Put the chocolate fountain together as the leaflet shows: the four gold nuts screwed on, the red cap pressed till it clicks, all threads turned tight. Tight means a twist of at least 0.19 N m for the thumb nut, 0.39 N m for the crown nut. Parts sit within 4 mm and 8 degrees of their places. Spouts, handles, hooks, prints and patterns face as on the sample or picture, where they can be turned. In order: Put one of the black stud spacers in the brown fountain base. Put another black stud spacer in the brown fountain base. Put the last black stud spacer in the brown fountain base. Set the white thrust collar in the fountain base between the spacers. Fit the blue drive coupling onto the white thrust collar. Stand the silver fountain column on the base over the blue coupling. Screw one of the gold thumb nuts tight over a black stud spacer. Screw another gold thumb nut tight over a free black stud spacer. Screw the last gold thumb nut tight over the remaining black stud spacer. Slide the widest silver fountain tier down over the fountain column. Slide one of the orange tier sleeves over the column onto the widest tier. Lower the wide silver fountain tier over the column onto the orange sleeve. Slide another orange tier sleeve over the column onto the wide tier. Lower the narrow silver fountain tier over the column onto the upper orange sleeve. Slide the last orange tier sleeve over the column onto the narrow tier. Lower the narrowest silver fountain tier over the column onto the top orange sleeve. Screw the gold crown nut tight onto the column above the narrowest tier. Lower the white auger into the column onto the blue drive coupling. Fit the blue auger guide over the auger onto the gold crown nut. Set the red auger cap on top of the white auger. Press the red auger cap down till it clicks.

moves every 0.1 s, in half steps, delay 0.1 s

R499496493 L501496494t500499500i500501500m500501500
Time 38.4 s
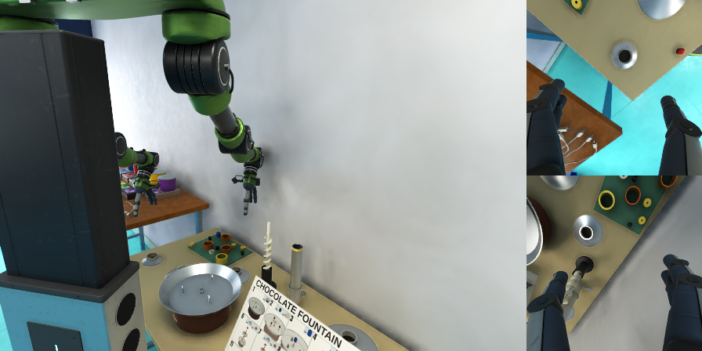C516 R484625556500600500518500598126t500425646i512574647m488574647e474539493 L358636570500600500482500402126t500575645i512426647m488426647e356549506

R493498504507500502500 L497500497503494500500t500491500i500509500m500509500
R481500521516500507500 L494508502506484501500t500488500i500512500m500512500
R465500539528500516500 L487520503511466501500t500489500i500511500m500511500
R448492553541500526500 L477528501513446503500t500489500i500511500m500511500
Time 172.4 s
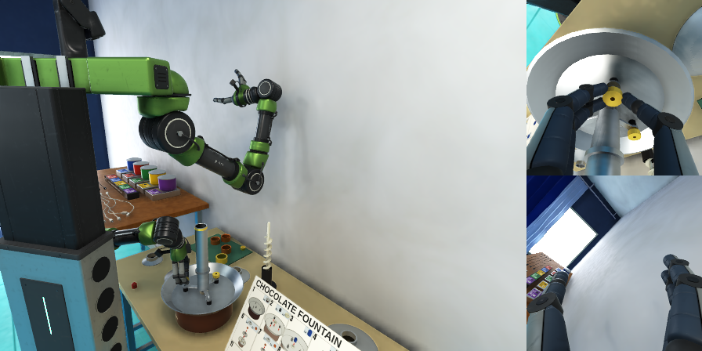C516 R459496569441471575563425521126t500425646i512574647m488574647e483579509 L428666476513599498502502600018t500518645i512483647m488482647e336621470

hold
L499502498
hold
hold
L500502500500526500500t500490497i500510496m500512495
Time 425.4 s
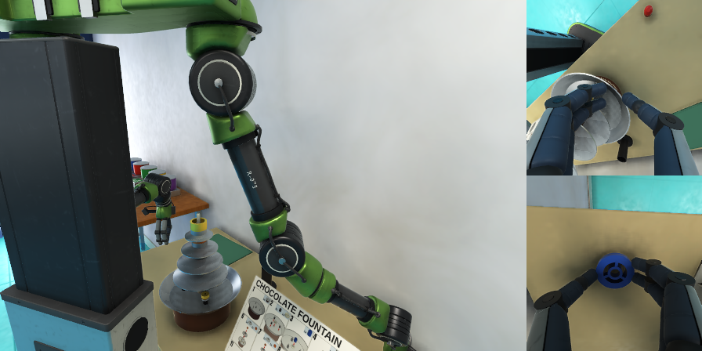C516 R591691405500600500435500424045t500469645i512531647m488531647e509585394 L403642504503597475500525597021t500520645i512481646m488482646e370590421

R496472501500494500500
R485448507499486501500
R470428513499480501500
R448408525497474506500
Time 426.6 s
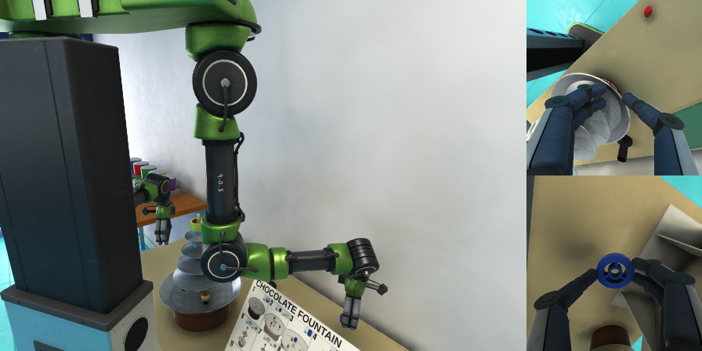C516 R561654422494600493471491405045t500469645i512531647m488531647e476590396 L403642504503597475500525597021t500519645i512481646m488482646e370590421

R364402571494464509500
R364404571494464509500
R362406570496464510500
R362406570497462509500
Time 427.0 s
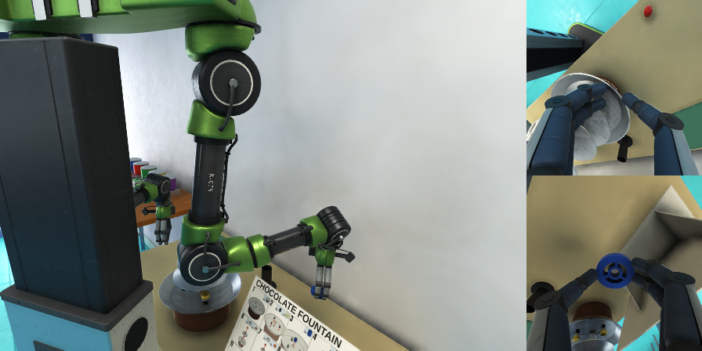C516 R540639433493599488491487401045t500469645i512531647m488531647e464589391 L403642504503597475500525597021t500520645i512481646m488482646e370590421

R362406570497462509500
R362406570497462509500
R361406568499462507500
R361406568500462508500
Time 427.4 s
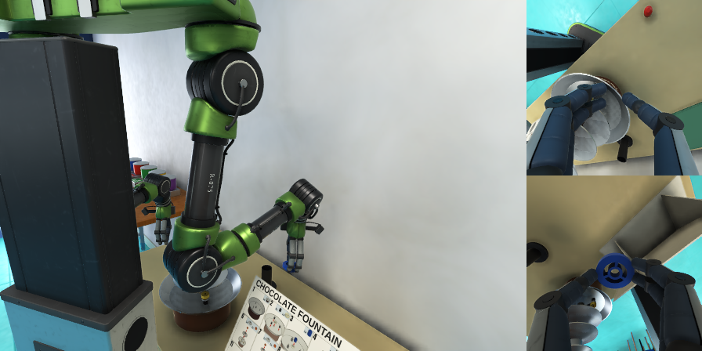C516 R522626443492598484509485402045t500469645i512531647m488531647e461588383 L403642504503597475500525597021t500520645i512481646m488482646e370590421

R361406568500462508500
R359408567501462507500
R357408567501462507500
R355410565504462507500
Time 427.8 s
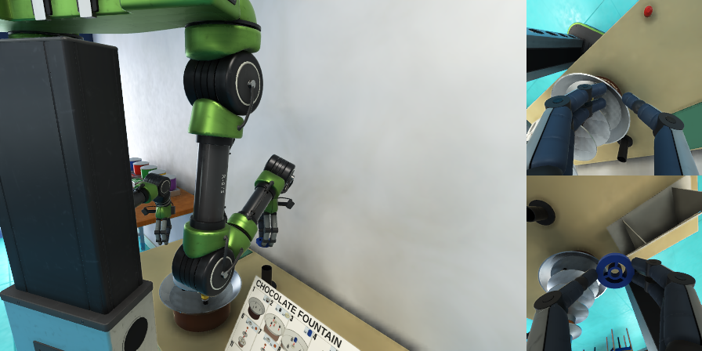C516 R498610455493598482531485406045t500469645i512531647m488531647e468589380 L403642504503597475500525597021t500520645i512481646m488482646e370590421

R354410564504462507500
R354410561507462504500
R351410558510462504500
R348414556514460503500
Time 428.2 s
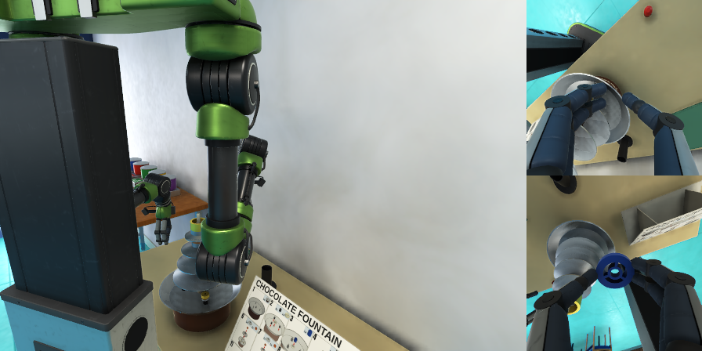C516 R476596465495598483550487414045t500469645i512531647m488531647e477590389 L403642504503597475500525597021t500520645i512481646m488482646e370590421

R345422553518460501500
R351452544521456498500
R365486538525456497500
R403520525520466497500
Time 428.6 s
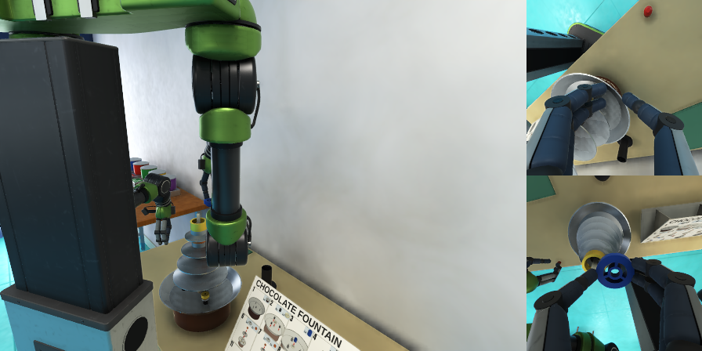C516 R456586472499599490565493424045t500469645i512531647m488531647e477590404 L403642504503597475500525597021t500519645i512481646m488482646e370590420

R442540513513478498500
R475536506
R492524500504496501500
hold
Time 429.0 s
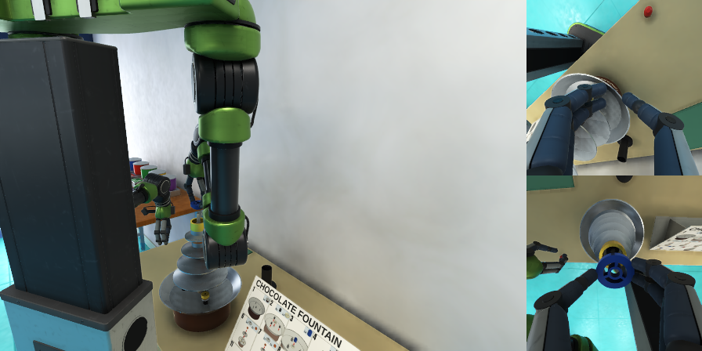C516 R444590476501600498576497435045t500469645i512531647m488531647e476590403 L402642503503597475500525597021t500519645i512481646m488482646e369590420

hold
R499500499
hold
hold
hold
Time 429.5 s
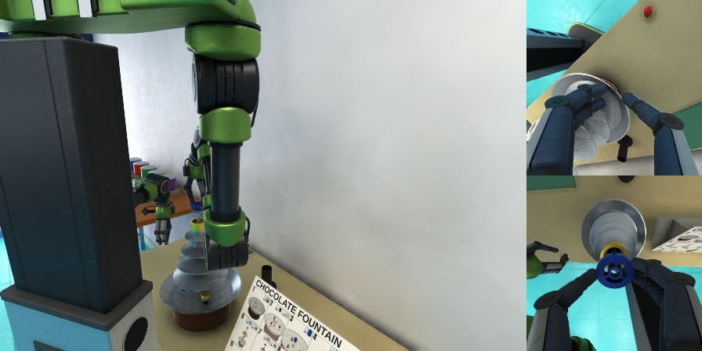C516 R444591476501600499576499435045t500469645i512531647m488531647e476590402 L403642504503597475500525597021t500520645i512481646m488482646e370590420

R501498499
hold
hold
R501500499
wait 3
R497508494
